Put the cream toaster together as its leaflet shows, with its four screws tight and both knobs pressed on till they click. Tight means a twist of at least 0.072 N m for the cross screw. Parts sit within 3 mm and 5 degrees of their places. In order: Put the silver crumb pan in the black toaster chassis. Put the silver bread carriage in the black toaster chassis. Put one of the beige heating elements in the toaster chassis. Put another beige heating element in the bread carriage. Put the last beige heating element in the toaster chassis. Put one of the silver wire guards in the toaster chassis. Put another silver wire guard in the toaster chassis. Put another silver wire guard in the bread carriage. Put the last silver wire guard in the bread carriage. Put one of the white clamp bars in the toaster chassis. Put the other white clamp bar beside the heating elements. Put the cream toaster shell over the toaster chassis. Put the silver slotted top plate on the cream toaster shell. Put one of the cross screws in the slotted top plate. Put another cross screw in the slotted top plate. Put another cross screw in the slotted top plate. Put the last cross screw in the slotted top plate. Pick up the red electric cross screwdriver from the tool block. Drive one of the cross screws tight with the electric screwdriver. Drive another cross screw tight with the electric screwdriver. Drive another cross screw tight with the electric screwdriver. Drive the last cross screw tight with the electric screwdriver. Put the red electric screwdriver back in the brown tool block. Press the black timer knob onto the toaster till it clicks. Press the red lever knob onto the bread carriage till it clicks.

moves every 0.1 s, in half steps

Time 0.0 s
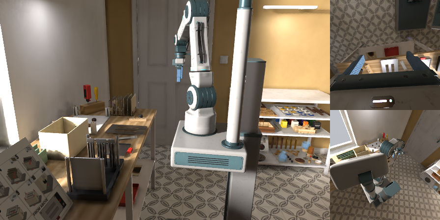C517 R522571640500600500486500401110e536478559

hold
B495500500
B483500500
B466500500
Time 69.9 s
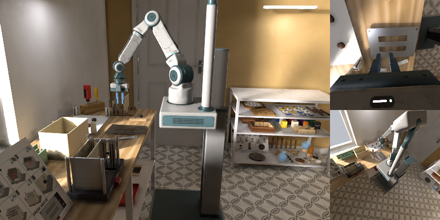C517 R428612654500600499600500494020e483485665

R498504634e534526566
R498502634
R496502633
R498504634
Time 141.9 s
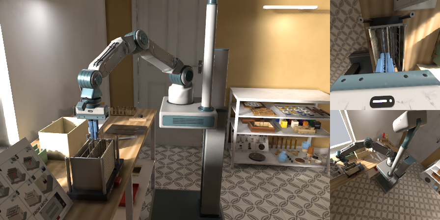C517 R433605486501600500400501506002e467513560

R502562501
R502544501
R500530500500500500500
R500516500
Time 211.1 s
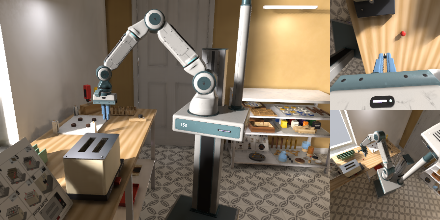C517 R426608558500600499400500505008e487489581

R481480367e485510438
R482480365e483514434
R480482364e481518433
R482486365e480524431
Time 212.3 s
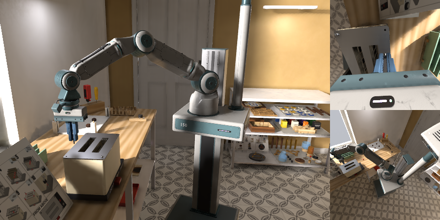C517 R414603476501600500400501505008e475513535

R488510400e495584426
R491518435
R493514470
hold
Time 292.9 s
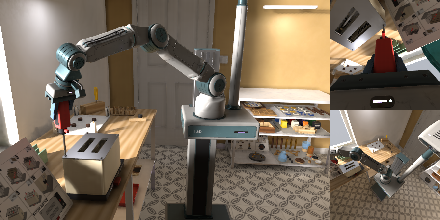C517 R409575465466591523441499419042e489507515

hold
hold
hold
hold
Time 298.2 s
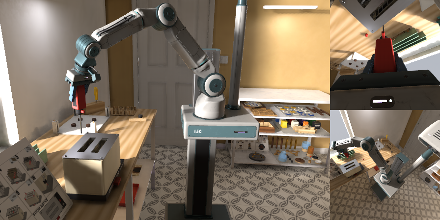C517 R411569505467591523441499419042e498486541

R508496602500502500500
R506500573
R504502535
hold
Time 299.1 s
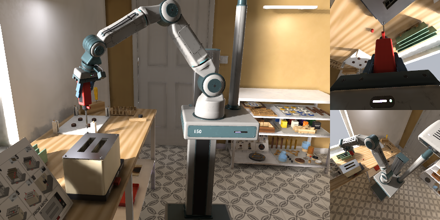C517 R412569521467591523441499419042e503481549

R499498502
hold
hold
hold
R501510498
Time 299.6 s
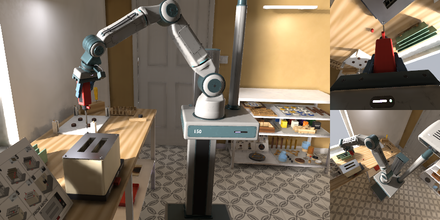C517 R412569521467591523441499419042e502481549

R502520497
R501522498
R503516499
R502514501
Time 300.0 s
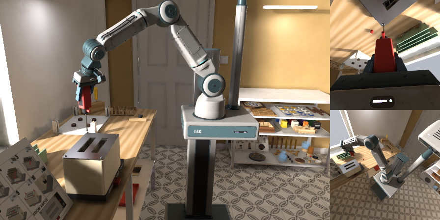C517 R412573521467591524441499419042e501482548

R500512500
R499510502
hold
hold
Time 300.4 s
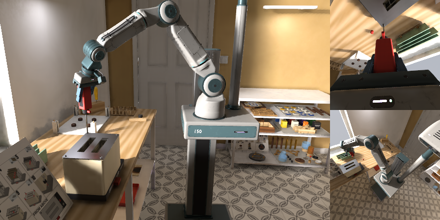C517 R412574521467591523441499419042e501482548

hold
hold
hold
hold
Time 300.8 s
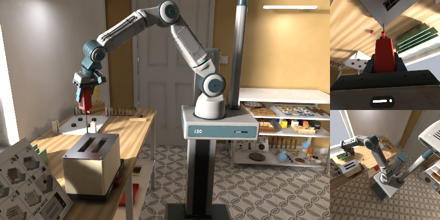C517 R412574521467591523441499419042e501482548

R500512500
hold
hold
hold
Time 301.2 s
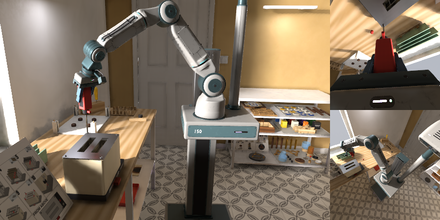C517 R413574521466591523441499419042e501482548

hold
hold
R497512501
hold
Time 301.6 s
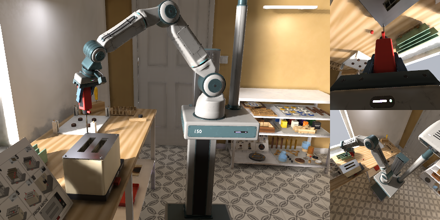C517 R412574521467591523441499419042e501482548

hold
R499512502
hold
hold
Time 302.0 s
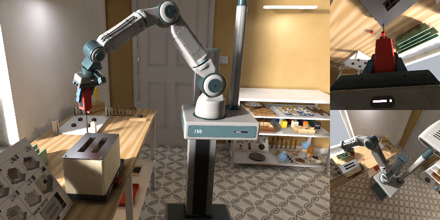C517 R412574521467591523441499419042e501482548

hold
hold
hold
hold
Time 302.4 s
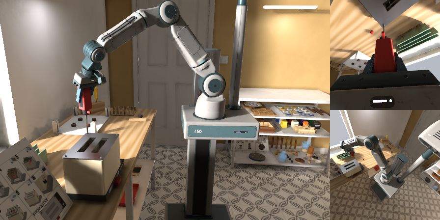C517 R412574521467591523441499419042e501482548

hold
hold
hold
hold
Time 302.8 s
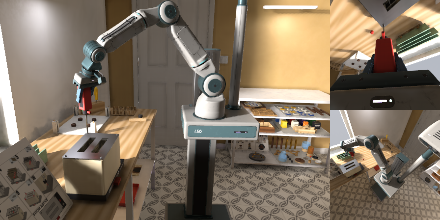C517 R412574521467591523441499419042e501482548

hold
hold
hold
hold
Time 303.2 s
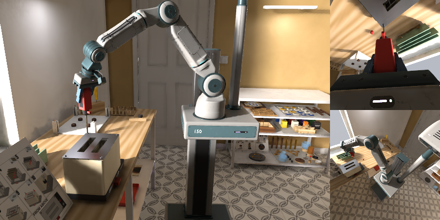C517 R412575521467591523441499419042e501482548

hold
hold
hold
hold
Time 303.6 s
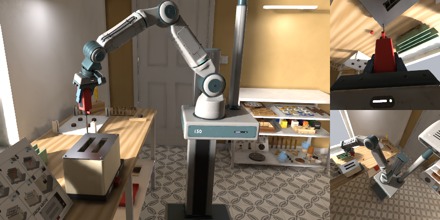C517 R412575521467591523441499419042e501482548

hold
hold
hold
hold
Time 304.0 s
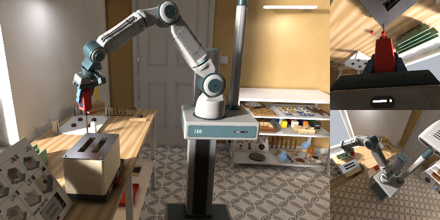C517 R412575521467591523441499419042e500482548

hold
hold
hold
hold
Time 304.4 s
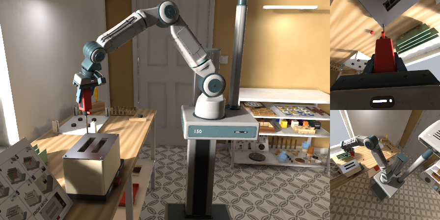C517 R412575521467592523441499419042e500483548

hold
hold
hold
hold
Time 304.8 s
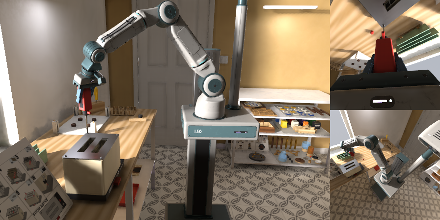C517 R412575521467591523441499419042e500483548

hold
hold
hold
hold
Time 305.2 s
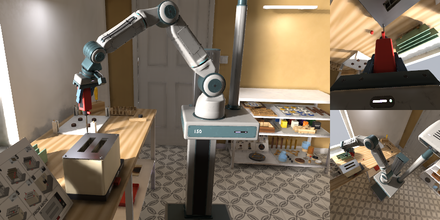C517 R412575521467591523441499419042e500483548

hold
hold
R499506502
hold
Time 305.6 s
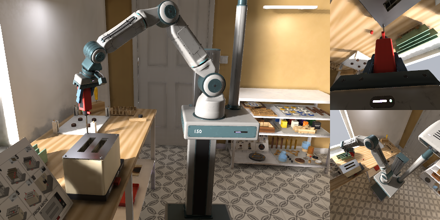C517 R412575521466591523442499419042e501482548

hold
hold
hold
hold
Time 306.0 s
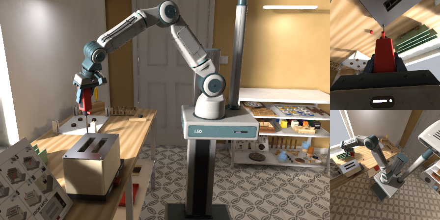C517 R412575521466591523443499418042e501482548

hold
hold
hold
R499502502500504500500
R499498502500502500500
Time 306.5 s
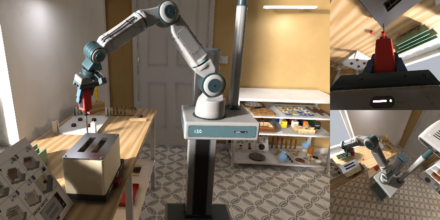C517 R412575521466591523443499418042e501482548

R499490502
R500480500500500500500
R500452500
R507422497e521482511
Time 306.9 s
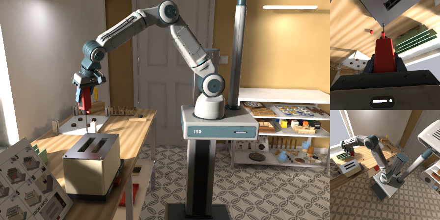C517 R412572521466591523443499418042e502482548

R536434478499490494500
R561466453496478488500
R585502433494468484500
R598526425492466483500
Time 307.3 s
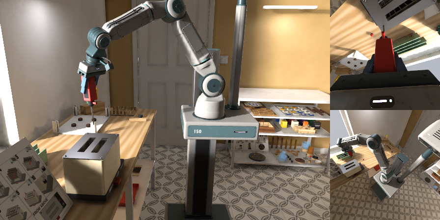C517 R422563513470594516454500411042e509477550

R602542425493464481500
R600546424493464481500e512494500
R602550425494464480500
R601552427496464481500
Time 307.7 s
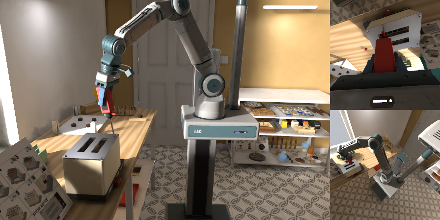C517 R443572498479598505477500403042e512475550

R600556429498464480500
R598556427498466480500
R598556432498466480500e469520478
R593552436500468481500
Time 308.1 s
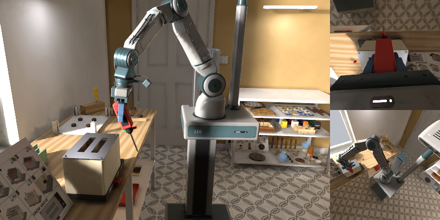C517 R463584483492600500502500400042e509477545

R575544448501474484500
R555532462500480488500
R529516481499490494500
hold
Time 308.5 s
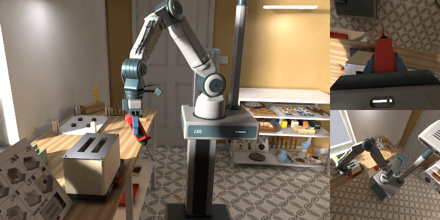C517 R475591475500600500517500401042e504481541

hold
hold
B500500499
B496500492
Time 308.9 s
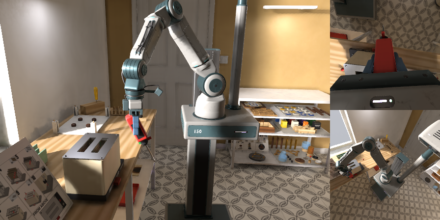C517 R475591475500600500516500401042e504481541

B489500479
B480501462
R497496505 B473501447
B467502436
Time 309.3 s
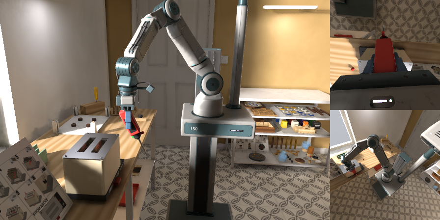C517 R465591493500600500505500400042e502481552

B463502429
R501498503 B460503423
B460503422
B461503424
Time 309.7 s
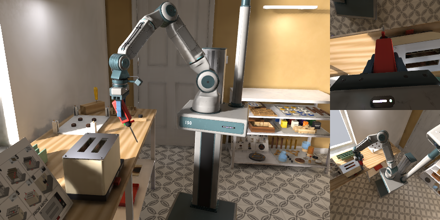C517 R452591531500600499484499401042e500481580

B464502432
B469502442
B475501454
B483501468
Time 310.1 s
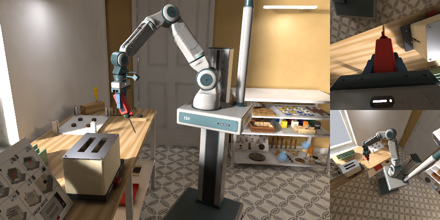C517 R448591558500600499469499405042e504481603

R500498496 B491501485
R502498494 B495501496
B490500501
B479500501
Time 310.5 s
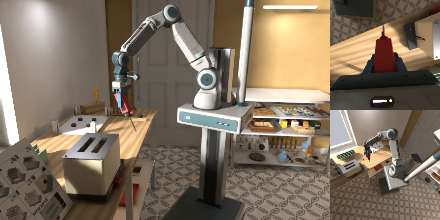C517 R448591564500600500467500406042e505481607

B468500501
B458500500
B450500501
B442500501
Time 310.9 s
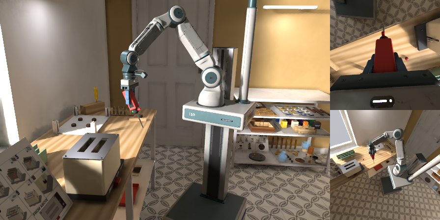C517 R456591578500600500467500406042e513481621

B436500500
B432500500
B429500500
B427500500
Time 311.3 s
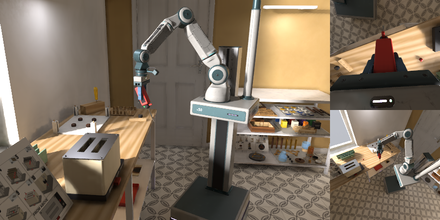C517 R471591605500600500467500406042e526481645

B427500500
B428500500
B432500500
B437500500
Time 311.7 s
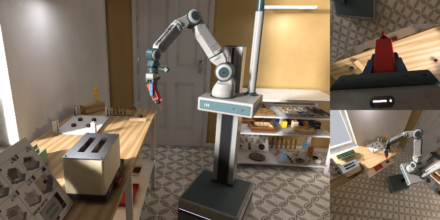C517 R485591630500600499467499406042e540481671

B443500500
B450500500
B459500500
B469500499
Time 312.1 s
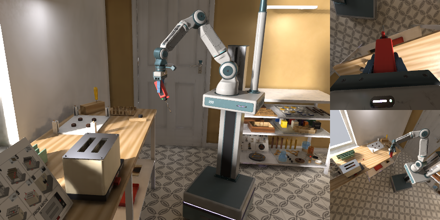C517 R493591646500600499467499406042e550481689

B479500500
B489500500
hold
hold
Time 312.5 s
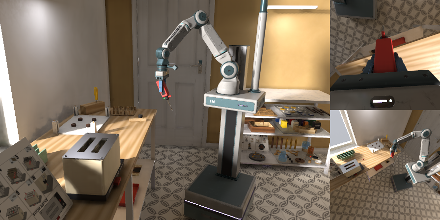C517 R496591651500600499467499406042e553481694

hold
hold
hold
B501500497
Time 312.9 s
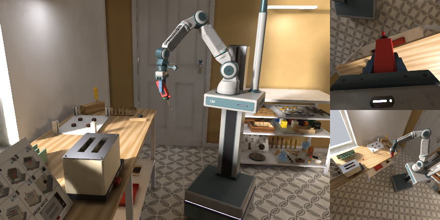C517 R496591651500600499467500406042e553481694

B505500491
B510500481
B515500470
B519499460
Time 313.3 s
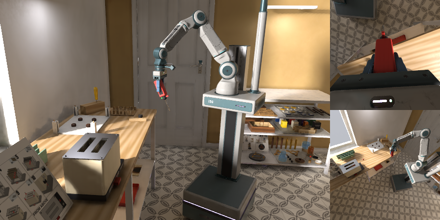C517 R491591654500600500462500408042e551481694

R499498502 B524499452
B528499445
B532498439
R500498500 B535498431
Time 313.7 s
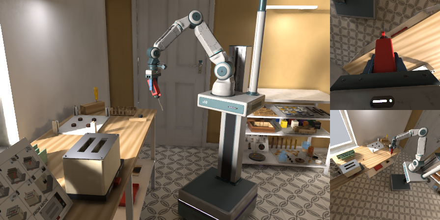C517 R481591662500600499450500414042e546481694

B537497425
B540497422
B542496417
R499498502 B544496415
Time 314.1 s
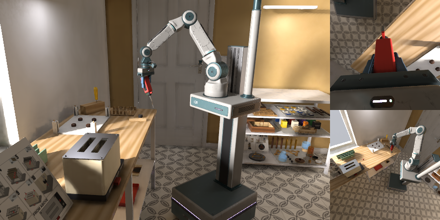C517 R468591679500600499432500427042e537481696

B545496413
B545496414
B545496414
B544496414
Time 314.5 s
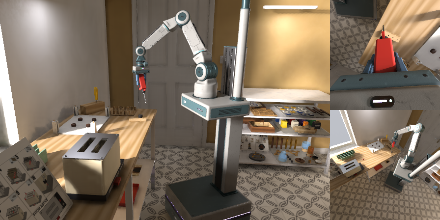C517 R456591704500600500414500449042e529481700

B543496418
B541496421
B539497426
R501498498 B536497431
